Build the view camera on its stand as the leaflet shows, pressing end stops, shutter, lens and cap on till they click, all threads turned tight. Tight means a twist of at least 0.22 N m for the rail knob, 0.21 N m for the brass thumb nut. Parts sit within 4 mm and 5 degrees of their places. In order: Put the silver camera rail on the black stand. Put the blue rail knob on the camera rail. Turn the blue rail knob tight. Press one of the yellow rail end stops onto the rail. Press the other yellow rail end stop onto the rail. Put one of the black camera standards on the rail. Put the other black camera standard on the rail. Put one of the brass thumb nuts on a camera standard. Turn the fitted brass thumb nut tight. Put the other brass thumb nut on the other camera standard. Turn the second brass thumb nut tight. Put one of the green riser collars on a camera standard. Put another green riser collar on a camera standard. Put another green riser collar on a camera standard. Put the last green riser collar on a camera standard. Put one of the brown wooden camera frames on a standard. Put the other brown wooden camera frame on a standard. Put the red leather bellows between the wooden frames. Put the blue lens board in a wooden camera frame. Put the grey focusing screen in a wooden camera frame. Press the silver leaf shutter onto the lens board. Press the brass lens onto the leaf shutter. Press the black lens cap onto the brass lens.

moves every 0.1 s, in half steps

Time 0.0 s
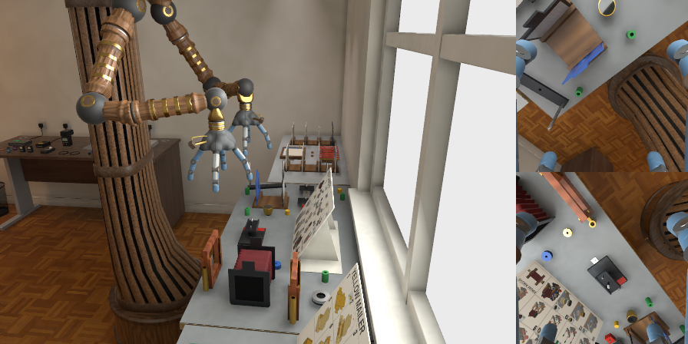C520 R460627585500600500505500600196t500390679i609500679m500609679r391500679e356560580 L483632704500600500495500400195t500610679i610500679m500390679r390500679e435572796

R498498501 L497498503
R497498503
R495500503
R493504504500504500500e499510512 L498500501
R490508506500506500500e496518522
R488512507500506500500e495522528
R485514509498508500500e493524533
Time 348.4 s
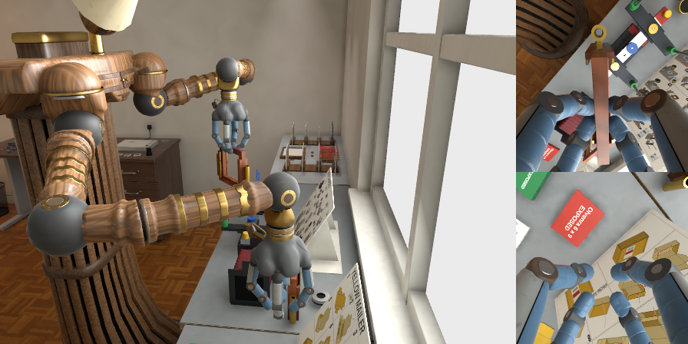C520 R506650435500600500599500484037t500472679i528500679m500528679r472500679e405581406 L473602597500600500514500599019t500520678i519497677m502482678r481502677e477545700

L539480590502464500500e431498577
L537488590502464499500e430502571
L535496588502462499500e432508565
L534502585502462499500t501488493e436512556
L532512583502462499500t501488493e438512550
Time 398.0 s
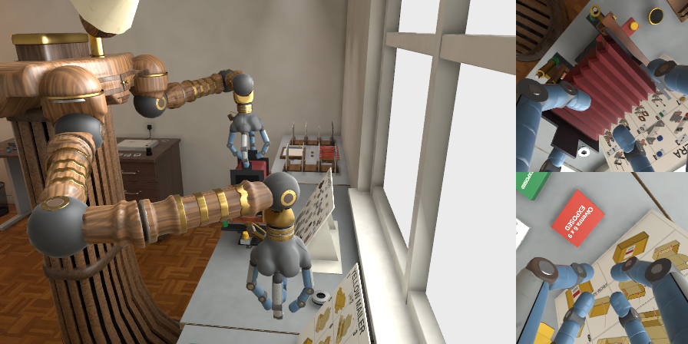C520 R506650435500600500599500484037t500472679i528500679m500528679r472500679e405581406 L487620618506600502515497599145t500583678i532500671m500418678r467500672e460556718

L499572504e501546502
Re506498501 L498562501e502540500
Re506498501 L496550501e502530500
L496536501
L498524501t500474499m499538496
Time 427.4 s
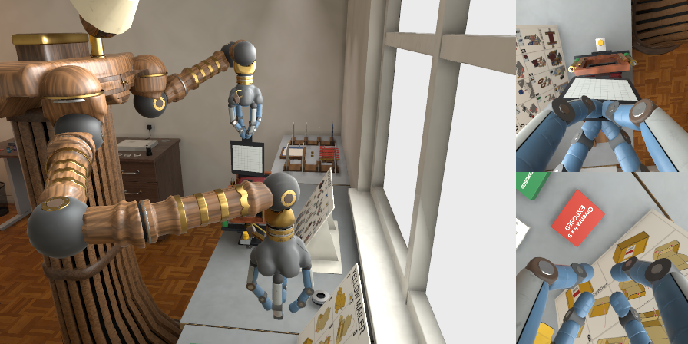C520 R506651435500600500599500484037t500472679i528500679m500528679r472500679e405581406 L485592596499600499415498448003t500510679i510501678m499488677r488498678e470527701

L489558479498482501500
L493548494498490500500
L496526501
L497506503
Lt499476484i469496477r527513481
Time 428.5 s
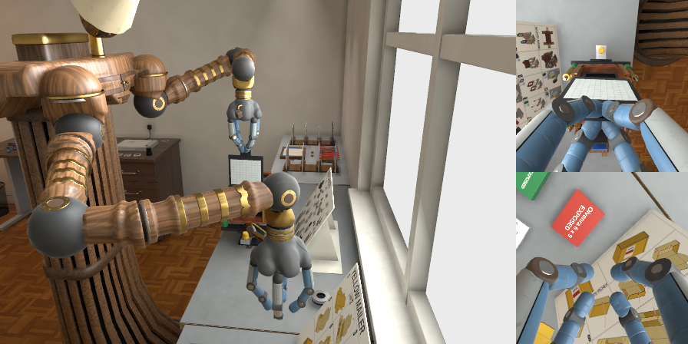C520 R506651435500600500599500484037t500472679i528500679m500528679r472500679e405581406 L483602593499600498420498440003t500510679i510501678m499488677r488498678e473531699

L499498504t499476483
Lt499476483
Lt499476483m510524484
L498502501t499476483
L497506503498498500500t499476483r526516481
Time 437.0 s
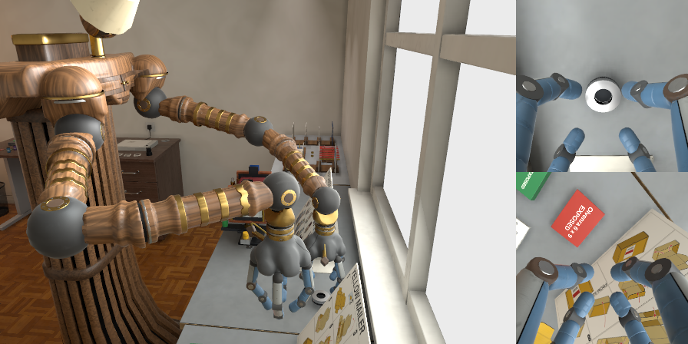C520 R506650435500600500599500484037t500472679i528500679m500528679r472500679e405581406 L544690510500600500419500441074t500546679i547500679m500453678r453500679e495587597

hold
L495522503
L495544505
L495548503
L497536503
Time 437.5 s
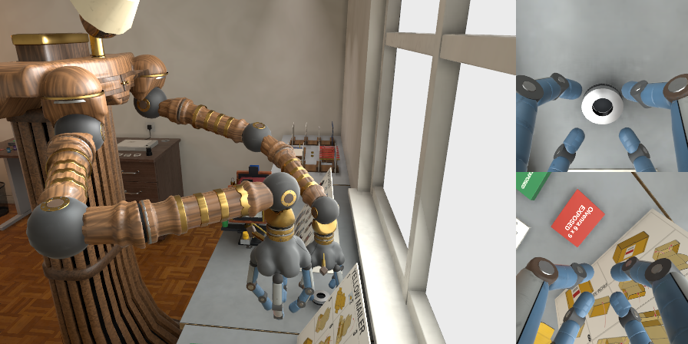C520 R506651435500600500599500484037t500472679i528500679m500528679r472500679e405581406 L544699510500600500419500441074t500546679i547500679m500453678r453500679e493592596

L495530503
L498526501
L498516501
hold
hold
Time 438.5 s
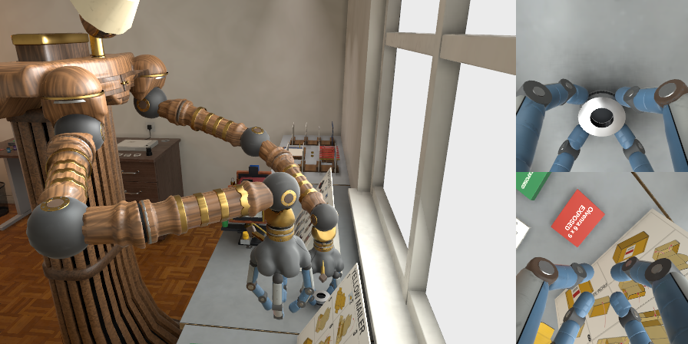C520 R506651435500600500599500484037t500472679i528500679m500528679r472500679e405581406 L544704510500600500419500441053t500535679i536500679m500463679r464500680e492596594

Lt500501500i496500500m500511500r500500499
Lt500491495i486500493m500513494r516500492
Lt500481489i471500484m500527485r530501483
Lt500471484i461499475m500536476r540500476
Li463499477m500536478r539500477
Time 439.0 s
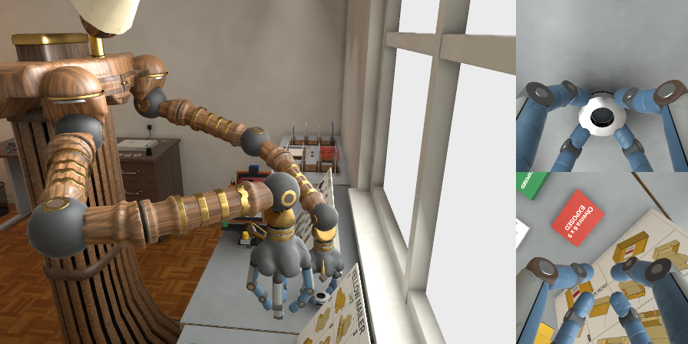C520 R506651435500600500599500484037t500472679i528500679m500528679r472500679e405581406 L544704510500600500419500441048t500534678i533500678m500466678r466500678e492596594

Lm500535479r538500478
Lt500474486i464500478
Lr538501478
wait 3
L497496503
hold
hold
L495470503e504480501
L492444508498498500500
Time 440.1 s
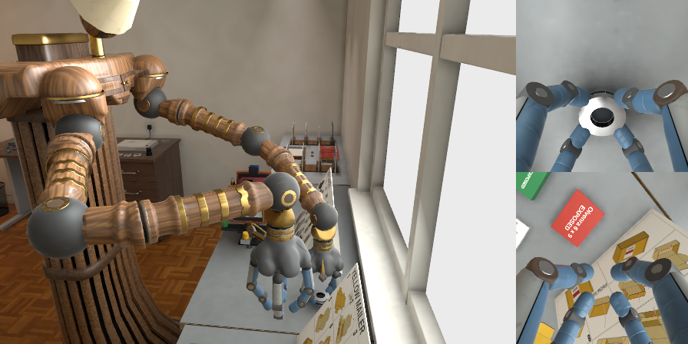C520 R506651435500600500599500484037t500472679i528500679m500528679r472500679e405581406 L543702510500600500419500441048t500534678i533500678m500466678r466500678e493594595

L482428520496500499500
L469424533492500498500
L461424548490500499500e528458598
L457428561487500501500e524458609
L459430572485500500500e516464622
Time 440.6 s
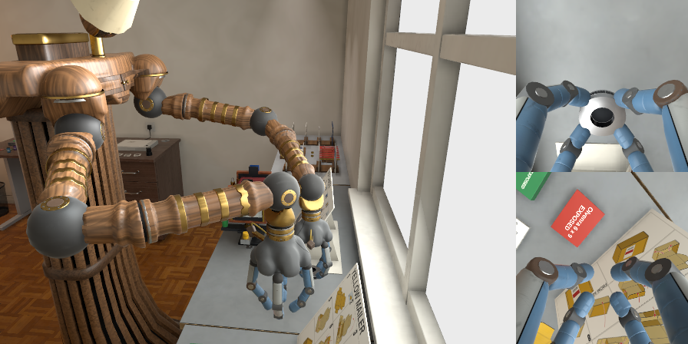C520 R506650435500600500599500484037t500472679i528500679m500528679r472500679e405581406 L536682520503600492419498441048t500534678i533500678m500466678r466500678e501581620

L463434581483500502500e506476630
L469438587481500503500e496480635
L478442593479502503500e486486637
L485450599480504505500e473502638
L493450601478504505500i464501478r537502479e464504633
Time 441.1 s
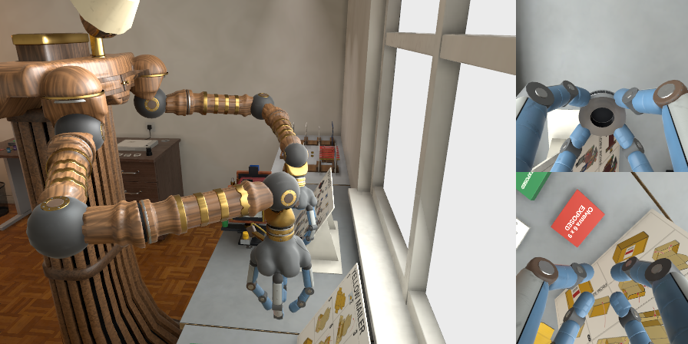C520 R506650435500600500599500484037t500472679i528500679m500528679r472500679e405581406 L528666543502597475419487443048t500534678i533500678m500466678r466500678e498575659

L496458602478502505500e452514632
L502460604478502505500e443520626
L506464605478504505500e437522616
L508468607478504507500e431528608
L510468606476504506500e425536598
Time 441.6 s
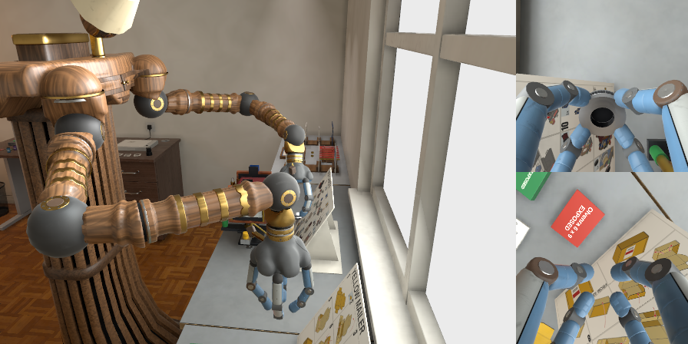C520 R506651435500600500599500484037t500472679i528500679m500528679r472500679e405581406 L529656570498589455418473450048t500534678i533501678m500467678r466500678e482579694

L510472606476502504500e422544587
L509476608476502504500e421548575
L509478610476504506500e424548561
L509480610476504506500e427550549
L508484607476502504500e430552540
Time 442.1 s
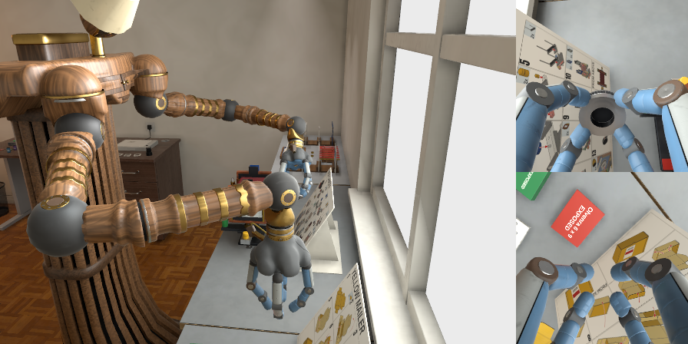C520 R506650435500600500599500484037t500472679i528500679m500528679r472500679e405581406 L532649599494576436418459460048t500534678i533501678m500467678r466500678e459591715

L503488608474502506500e432554532
L499490609474502506500e438550523
L491494607474502506500e442550516
L485498606471502507500e446550511
L473506605467502508500e447554505
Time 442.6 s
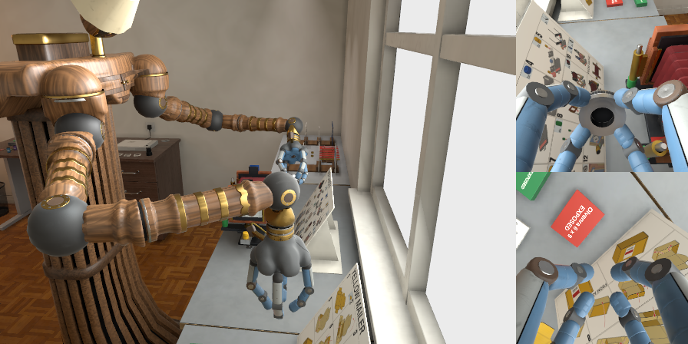C520 R506650435500600500599500484037t500472679i528500679m500528679r472500679e405581406 L530646628490557419419447473048t500534678i533501678m500467678r466500678e440605723

L462512600466502510500e446554501
L448522590466500510500e443558496
L437528577465500509500e443562489
L424536563464502511500i464502478m500535478e440564483
L415542550466502512500e440564478
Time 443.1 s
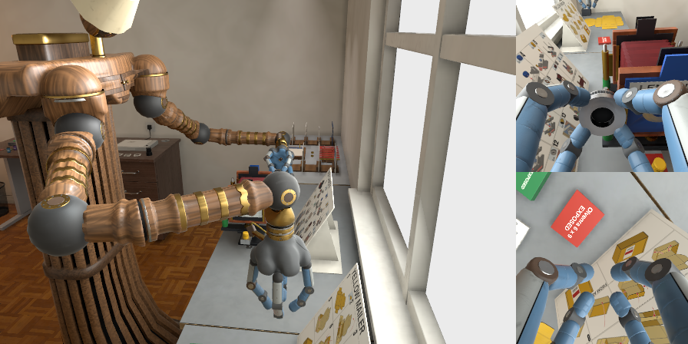C520 R506650435500600500599500484037t500472679i528500679m500528679r472500679e405581406 L516651651487526404424435493047t500534678i533501678m500467678r466500678e421622722

L411546541466502510500e438562476
L413544533468502510500
L427536520475502508500
L445526506484504506500
L467514485493504504500
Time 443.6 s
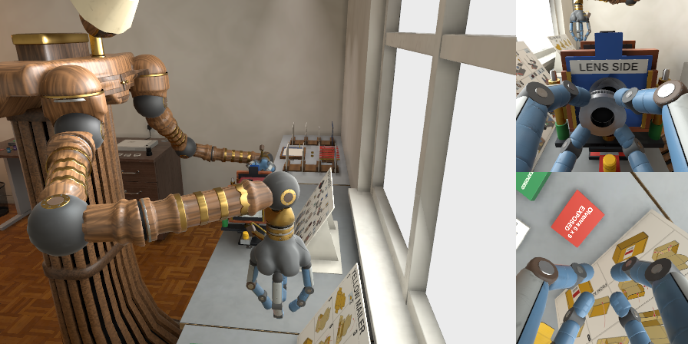C520 R506650435500600500599500484037t500472679i528500679m500528679r472500679e405581406 L496660659486500401429430510047t500534678i533501678m500467677r466500678e404637715

L482506464e494510492
L493500471
L497498489500502500500
hold
hold
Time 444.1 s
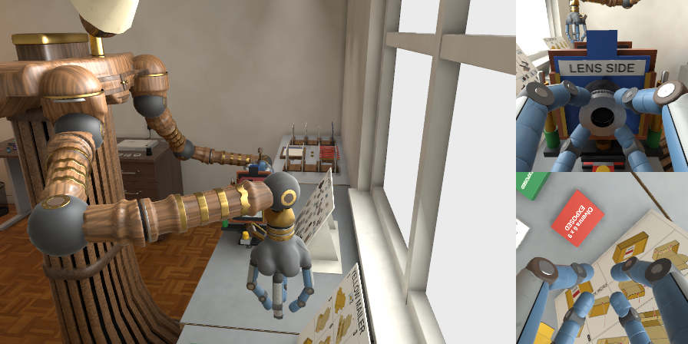C520 R506650435500600500599500484037t500472679i528500679m500528679r472500679e405581406 L494661654485499401430430511047t500534678i533501678m500467677r466500678e403638714

hold
hold
L497500497
hold
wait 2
L499498498
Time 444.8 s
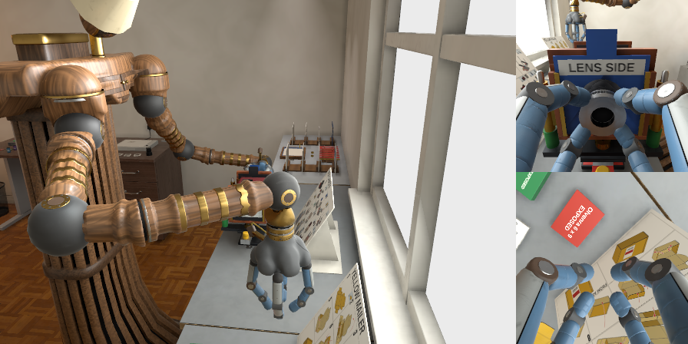C520 R506650435500600500599500484037t500472679i528500679m500528679r472500679e405581406 L493661654485499401430430511047t500534678i533501678m500467677r466500678e402638714

Li464503479r537502480
L499498496
L498498491
L497498489
L496498491
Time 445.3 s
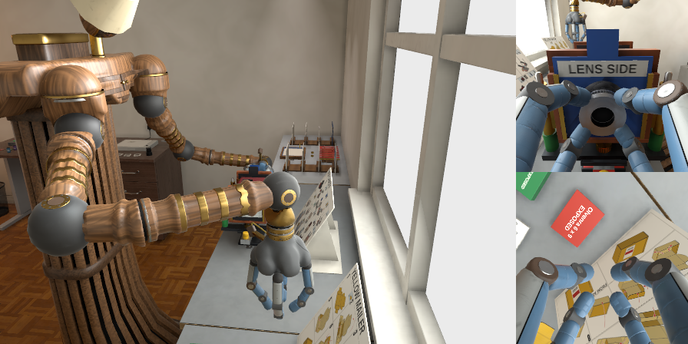C520 R506650435500600500599500484037t500472679i528500679m500528679r472500679e405581406 L493661652485499401430430511047t500534678i533501678m500467677r466501678e402639713

L496498491
L496498491
L496498491
L496498491
L496498491
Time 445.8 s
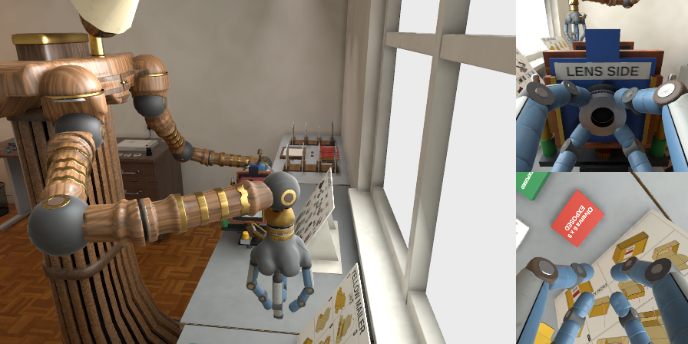C520 R506650435500600500599500484037t500472679i528500679m500528679r472500679e405581406 L493661649485499401430430511047t500534678i533501678m500467677r466501678e402640713

L496496491
L496496493
L497498495t499473485m501534479r537502479
hold
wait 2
L497498495
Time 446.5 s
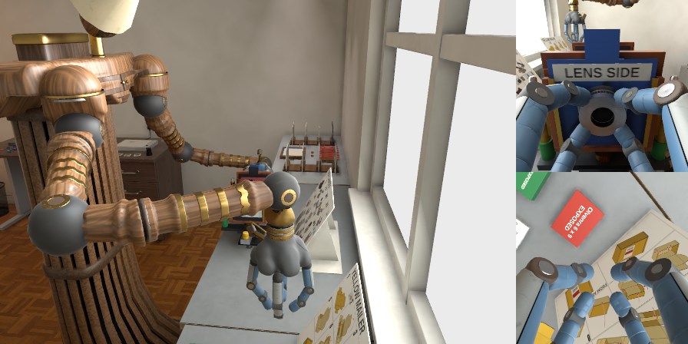C520 R506650435500600500599500484037t500472679i528500679m500528679r472500679e406581406 L493661648485499401430430511047t500534678i533501678m500467677r466501678e401640712

L496498493
L496498491
L497498487
L496498484
L494498482
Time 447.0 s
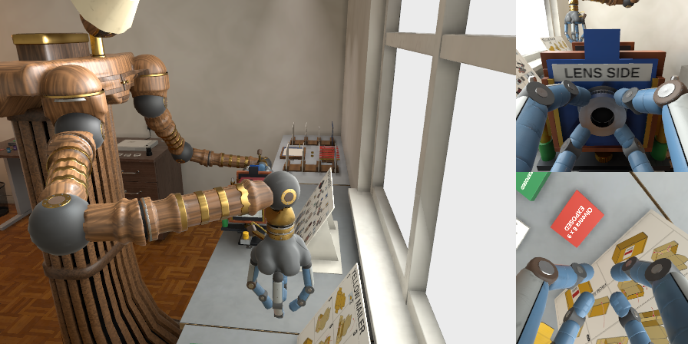C520 R506650436500600500599500484037t500472679i528500679m500528679r472500679e406581406 L493661647485499401430430511047t500534678i533501678m500467677r466501678e401641712

L495498480
L493498478
hold
L495496480t500474486i463499478r538500478
L495496488e504498501
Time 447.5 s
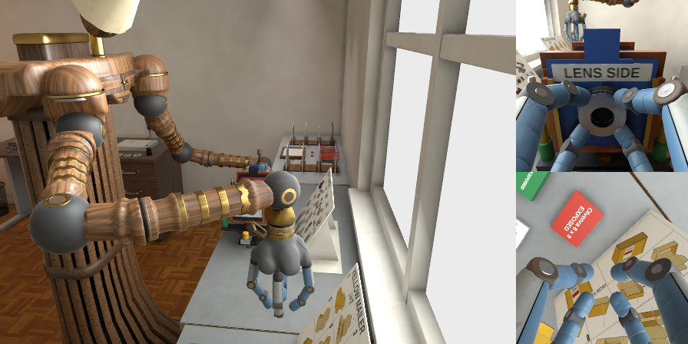C520 R506650436500600500599500484037t500472679i528500679m500528679r472500679e406581406 L493661647485499401430430511047t500533678i533501678m500467677r466500678e400641712

L497496497e505496503
L496498501e504498501
L498498501
hold
hold
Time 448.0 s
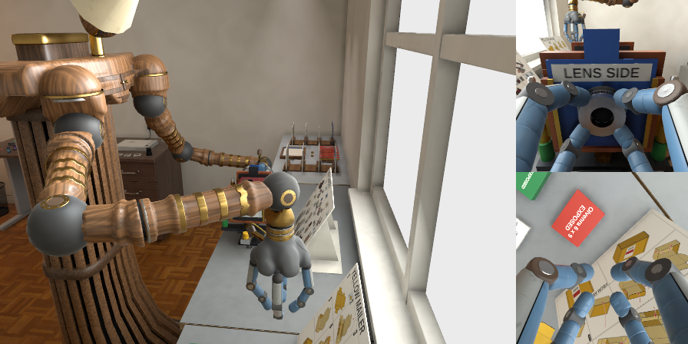C520 R506650435500600500599500484037t500472679i528500679m500528679r472500679e405581406 L493661647485499401430430511047t500533678i533500678m500466677r466500678e401640712

L499498498t500480491i471500485m500527486r530500485
L499500498500500500500t500493497i490500496m500510496r511500496
L499500498t500501500i501500500m500499500r499500500
Lt500501500m500499500
Lt500501500i501500500m500499500r499500500
Lt500502500i501500500m500498500r498500500
Lt500506500i506500500m500494500r494500500
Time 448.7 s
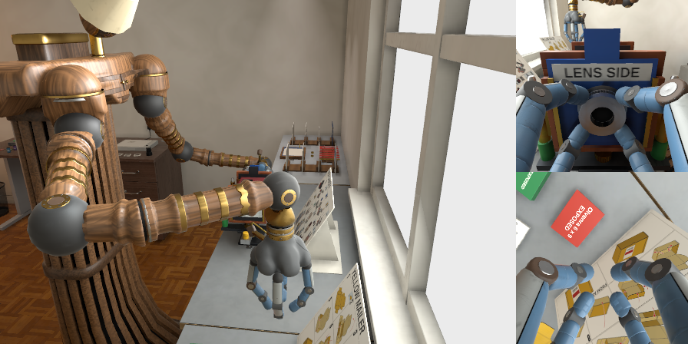C520 R506650435500600500599500484037t500472679i528500679m500528679r472500679e406581406 L493661647485499401430430511054t500537678i536501679m500463678r463500678e401640712

Lt500509500i510500500m500491500r491500500
Lt500507500
Lt500503500i505499500
L498498501r499500500
L501498519m500500501
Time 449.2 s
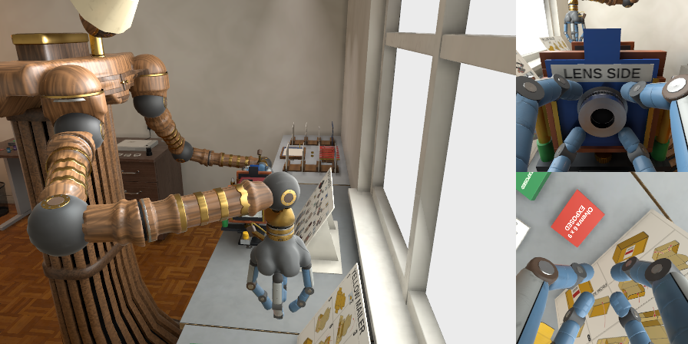C520 R506650435500600500599500484037t500472679i528500679m500528679r472500679e405581406 L493661647485499401430430511070t500545678i545500679m500455678r455500678e401640712

L505498545
L508500564502500499500
L508500572505500495500m500501500e527470523
L511500569513502489500i499500500m500502499
L511498563523502483500t500492498i488500497m500513496r511500497
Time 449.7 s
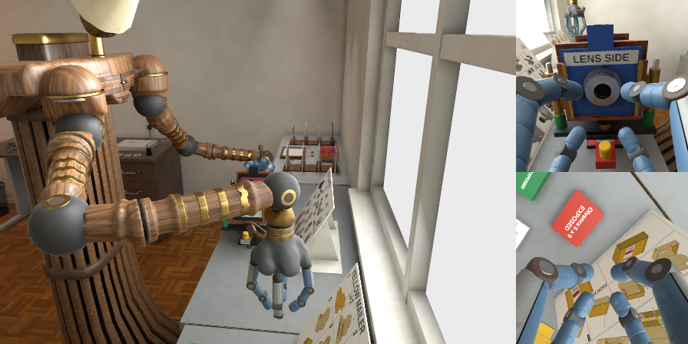C520 R506650435500600500599500484037t500472679i528500679m500528679r472500679e405581406 L496662665484507401426433507068t500544678i545500679m500456678r455500678e406634717

L510500548530502481500t500498500i497500500m500503500r502500500
L509502537532502479500t500495499i493500498m500507498r507500498
L510502527532504479500t500503502i503500502m500496502r496500502e505460528
L510502519532506479500t500497499i495500499m500505499r505500499e504460526
L509504513532506479500t500502501i503500502m500496502r497500502e503466521
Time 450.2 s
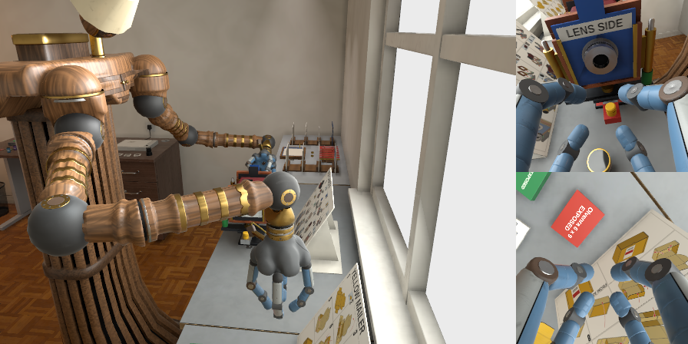C520 R506650435500600500599500484037t500472679i528500679m500528679r472500679e405581406 L499664674485538409414449493057t500540678i538500678m500463678r461500678e407623725

L508506508530506479500t500500501i502500501r499500501e499470518
L507504506530508479500
L506504501532508481500
L506506500532508481500
L507508498532510481500
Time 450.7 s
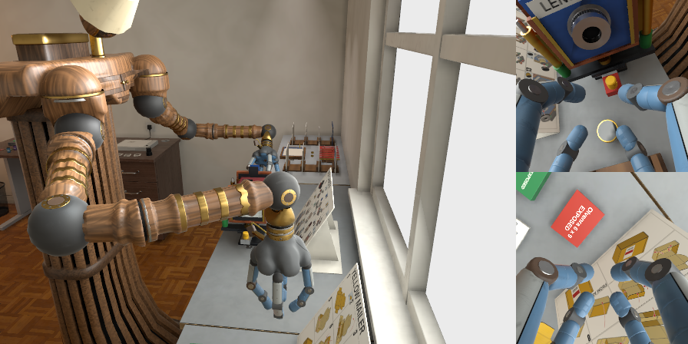C520 R506650435500600500599500484037t500472679i528500679m500528679r472500679e405581406 L501667676488565425406469488062t500541679i541500679m500459679r459500679e405616729

L505508495531512483500
L506508493531512483500e507468514
L506510493531512483500e511466513
L506510493531512485500
L504512491533514486500
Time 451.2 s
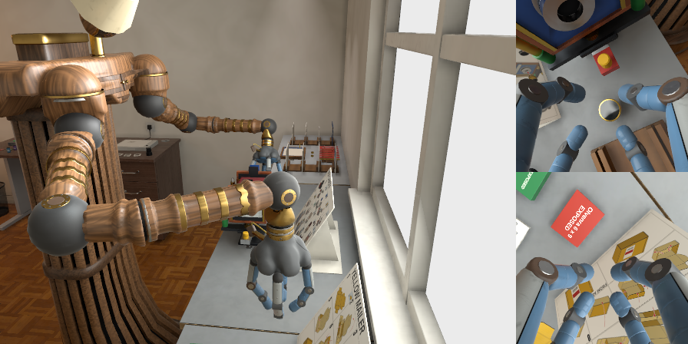C520 R506650435500600500599500484037t500472679i528500679m500528679r472500679e406581406 L504671675492586449401487493062t500541679i541500679m500459679r459500679e407608733

L504512491533514486500
L504514491532514488500
L505518489532514490500
L505520489532516490500
L502522490534516490500e541472500
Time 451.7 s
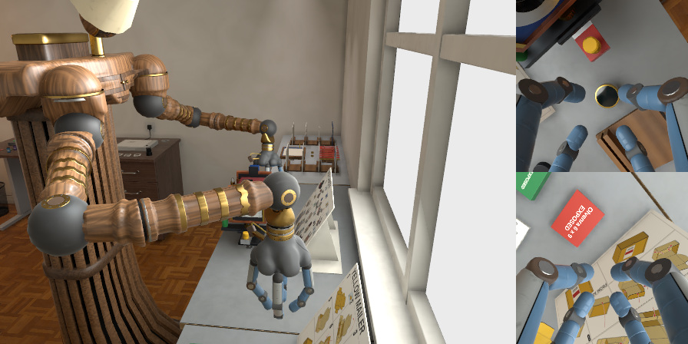C520 R506650435500600500599500484037t500472679i528500679m500528679r472500679e405581406 L506677673497598478400498506062t500541679i541500679m500459679r459500679e413602734

L502526490533514492500e546476497
L502532492531514493500e547484494
L500534494522512495500
L499532498513508497500
L498524500
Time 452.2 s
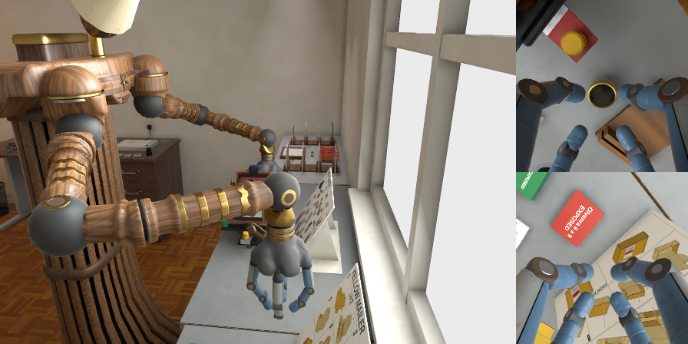C520 R506650435500600500599500484037t500472679i528500679m500528679r472500679e405581406 L507686672500600500401500516062t500541679i541500679m500459679r459500679e422599733

L498508500502500499500
hold
hold
L498524500
L498548500
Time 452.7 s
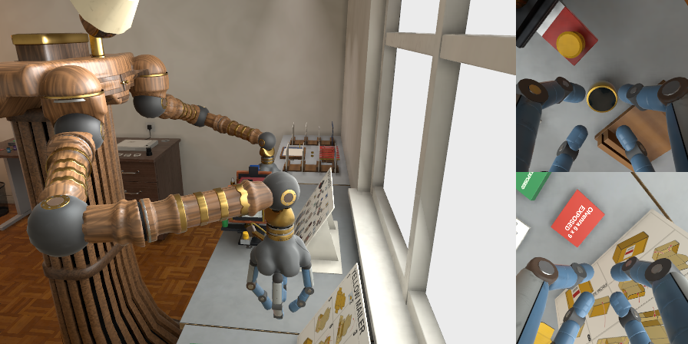C520 R506650435500600500599500484037t500472679i528500679m500528679r472500679e405581406 L507690672500600500401500516062t500541679i541500679m500459679r459500679e423600732

L498548500
L498538501
L498532501e506512493
L498528500
L498516500
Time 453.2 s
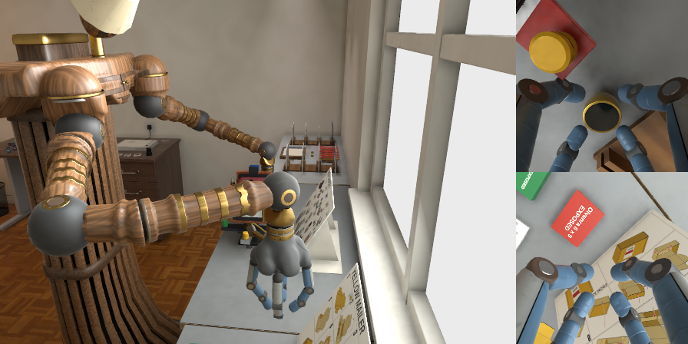C520 R506650435500600500599500484037t500472679i528500679m500528679r472500679e405581406 L507700672500600500401500516062t500541679i541500679m500459679r459500679e423605730

hold
hold
Lt500496500i497500500m500503500r502500500
Lt500490500i491500500m500509500r508500500
Lt500487500i488500500m500512500r512500500
Lt500487500i487500500m500513500r512500500
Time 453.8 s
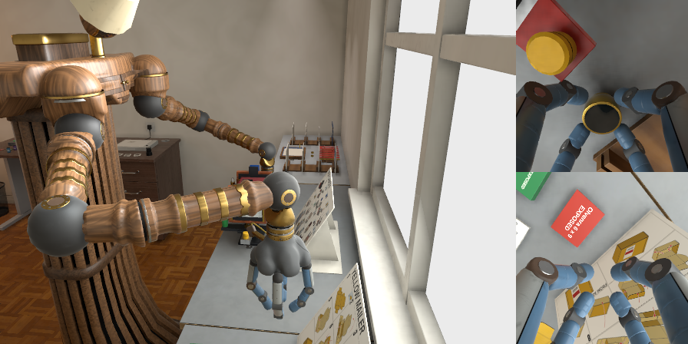C520 R506650435500600500599500484037t500472679i528500679m500528679r472500679e405581406 L507700672500600500401500516047t500532680i534500679m500466679r465500679e422606730

Lt500496500i487500500m500513500r512500500
Lt500493496i492500496m500509496r507500497
Lt500482490i477500486m500524486r522500487
Lt500472483i464500475m500537475r535500476
Lt500471483i461500474m500540473r538500475
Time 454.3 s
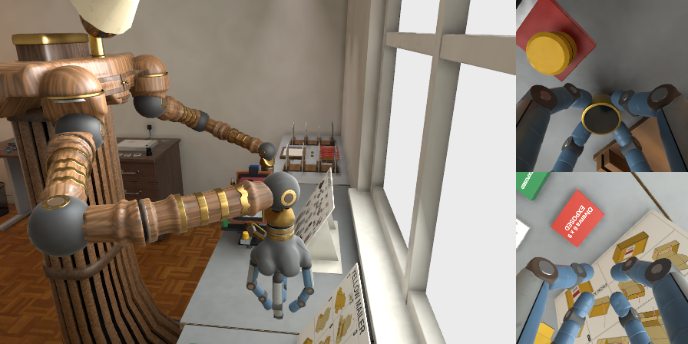C520 R506650435500600500599500484037t500472679i528500679m500528679r472500679e405581406 L507701672500600500401500516040t500529679i530500679m500469679r470500679e422606730

Lr537500476
hold
Lm500539475
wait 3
L498478500498500501500
L498458501494498500500
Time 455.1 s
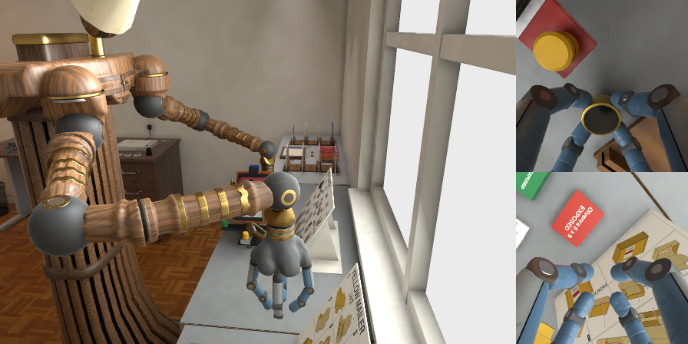C520 R506650435500600500599500484037t500472679i528500679m500528679r472500679e405581406 L507697672500600499401500515040t500529679i530500679m500469679r470500678e422605730

L497452503487494503500
L495456503478490505500
L493458504472486505500
L493460504467486506500
L493464504467486508500e473510501
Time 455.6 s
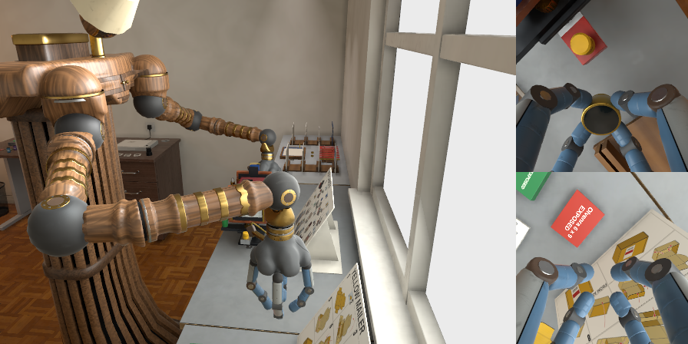C520 R506650435500600500599500484037t500472679i528500679m500528679r472500679e405581406 L505686672497597475400498505040t500529679i530500679m500469679r470500678e414605732

L491468504466486510500
L491470504466486510500
L491472504468486512500
L489472501468488512500
L489474501468488512500
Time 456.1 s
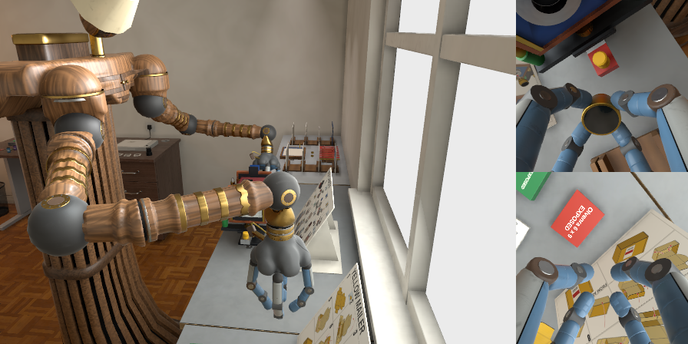C520 R506650435500600500599500484037t500472679i528500679m500528679r472500679e405581406 L503678672492584446401487494040t500529679i530500679m500469679r470500678e407611731

L489476503467488514500
L489476501467488514500e498520491
L489478501469490515500
L489478501469490515500
L488480499469490517500
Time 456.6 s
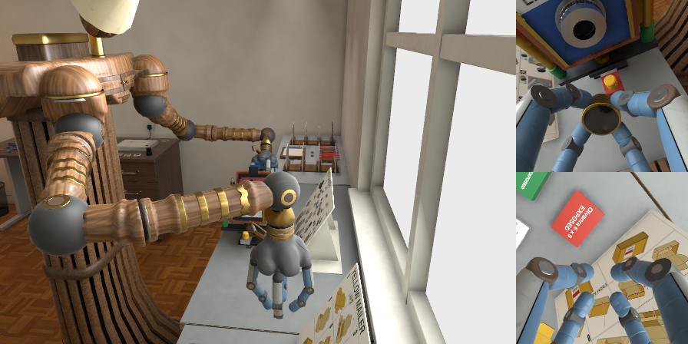C520 R506650435500600500599500484037t500472679i528500679m500528679r472500679e405581406 L500671672489563423405470490040t500529679i530500679m500469679r470500678e404617729

L488482499469492517500
L490482498468494519500
L490482498468494519500e512522485
L488482497468494519500e508522485
L488484497468494519500e508524484
